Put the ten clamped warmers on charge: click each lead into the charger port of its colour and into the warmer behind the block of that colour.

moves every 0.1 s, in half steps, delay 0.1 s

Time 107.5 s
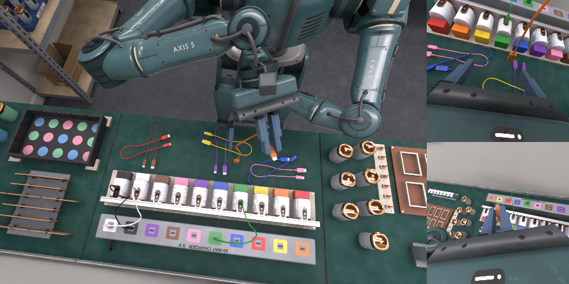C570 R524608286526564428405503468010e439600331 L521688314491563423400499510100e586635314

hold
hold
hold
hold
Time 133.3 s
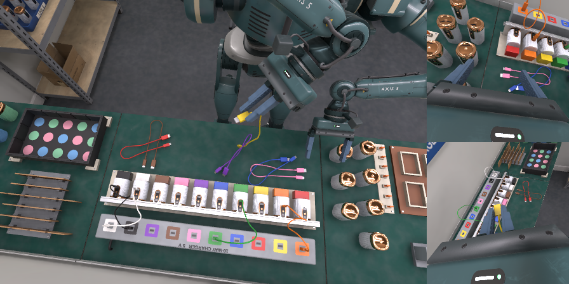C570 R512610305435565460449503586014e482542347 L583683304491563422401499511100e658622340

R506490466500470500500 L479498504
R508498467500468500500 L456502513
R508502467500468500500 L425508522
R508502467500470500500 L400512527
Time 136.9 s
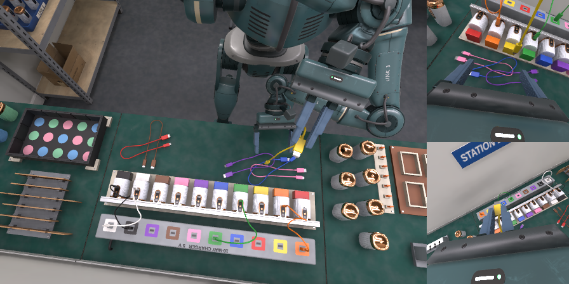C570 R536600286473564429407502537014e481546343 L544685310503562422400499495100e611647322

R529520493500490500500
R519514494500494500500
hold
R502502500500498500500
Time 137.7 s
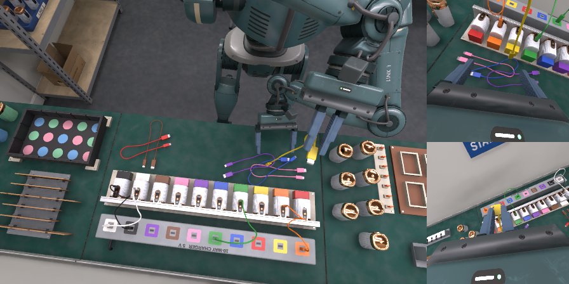C570 R541604285478564427405502531014e483548341 L545685310503562422400499495100e611647322

hold
hold
hold
hold
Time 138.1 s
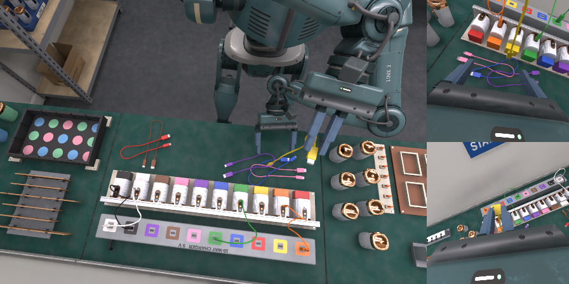C570 R541604285478564427405502531014e483548341 L545685310503562422400499495100e611647322

hold
hold
hold
hold
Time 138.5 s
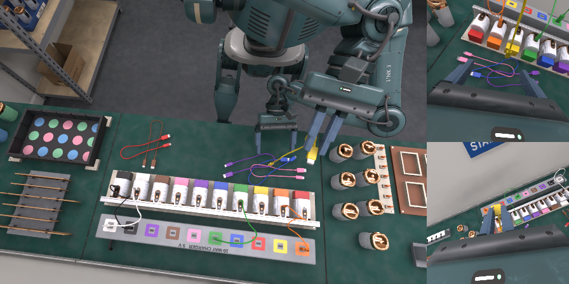C570 R541604285478564427405502531014e483548341 L545685310503562422400499495100e611647322

hold
hold
hold
hold
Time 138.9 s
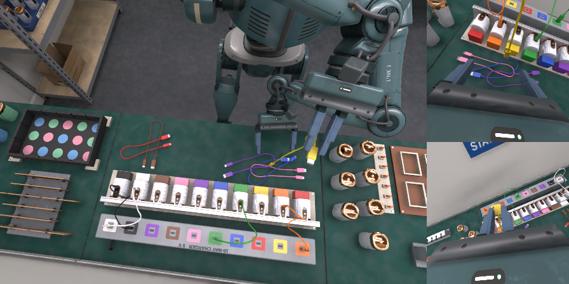C570 R541604285478564427405502531014e483548341 L545685310503562422400499495100e611647322

hold
hold
hold
L497500488500498500460
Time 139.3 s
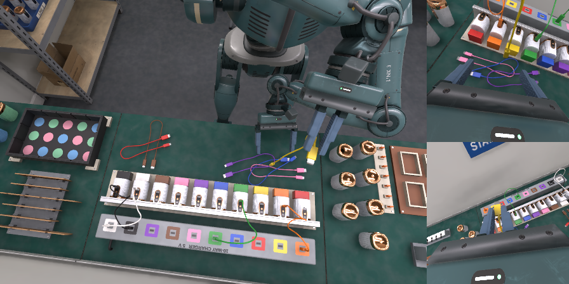C570 R541604285478564427405502531014e483548341 L545685310503562422400499495100e611647322

L495498475500494500460
L492496461500490500460
L489494454500490500460
L491494459500492500460
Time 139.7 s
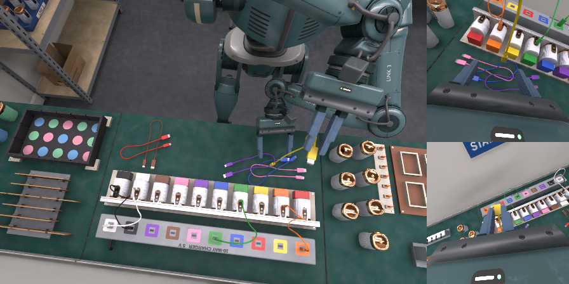C570 R541604285478564427405502531014e483548341 L543685304508562422401499490073e610646320

L493496469500494500460
L496498483500496500460
L498498496500498500460
L500500500500500500460
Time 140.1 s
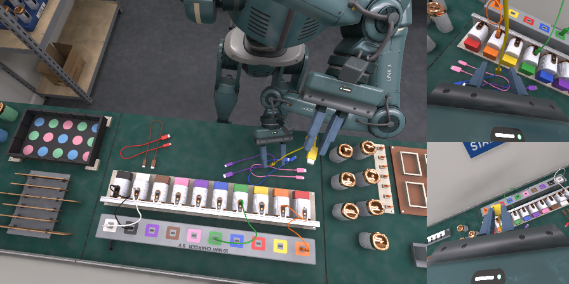C570 R541604285478564427405502531014e483548341 L542684298511562422401499486037e608646320

L500500500500500502467
hold
L500500502500500500500
hold
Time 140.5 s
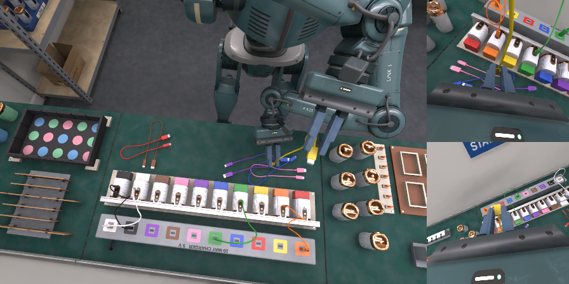C570 R541604285478564427405502531014e483548341 L542684298510562422401499486011e609646320

hold
hold
hold
R488510501497510490500 L506492497500502500500
R470522503495520475500e474500499 L513482491
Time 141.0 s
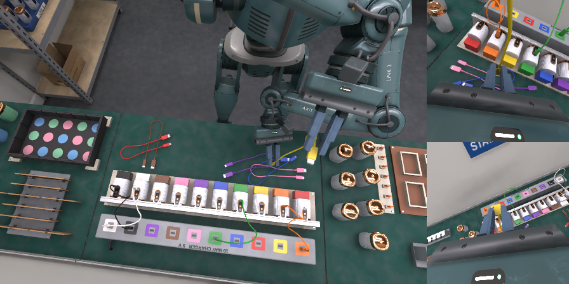C570 R540604285477565427406505533014e483548341 L542683298510562422401499486011e609645320

R447538504493532459500e448504498 L522470486498504500500
R431548506490544445500 L530462483498506500500
R421558507489552436500 L534456482500508500500
R419560507489554434500 L537452480500508500500
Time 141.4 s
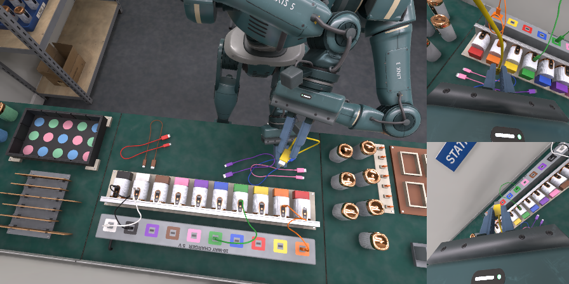C570 R527614286481568429428539557014e469551339 L548676295507562422400499491011e617640318

R417560507491556437500 L537454480500508500500
R425560501491556437500e422540499 L537456478500508500500
R452562482491558437500e449546488 L544464471500508500500
R487566458493558439500 L552472464500508500500
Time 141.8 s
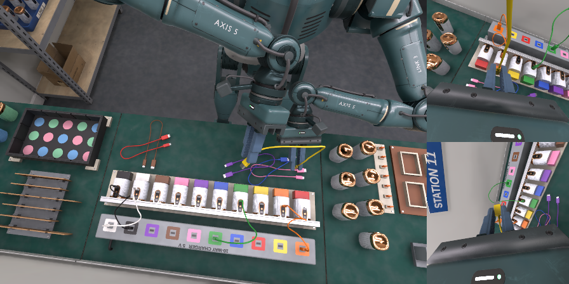C570 R512627285485572432482566573014e453559338 L556666290502561421400499497011e630631319

R528570429495560439500 L564486453500508500500
R561572406495560439500 L571494446500508500500
R578572396493560441500 L575500442498508500500
R583572393493560441500e583586443 L573500442498508500500
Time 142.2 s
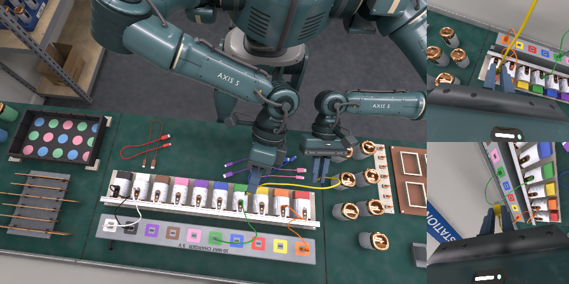C570 R522642267487576436543562565014e462576325 L571665279497561421400499503011e647623328

R581572393495562441500e592588454 L573500442500508500500
R580572397496562443500e596594467 L573498444500508502500
R573572408496560445500e597592479 L566500449500506502500
R563568421496558447500 L555500456500506500500
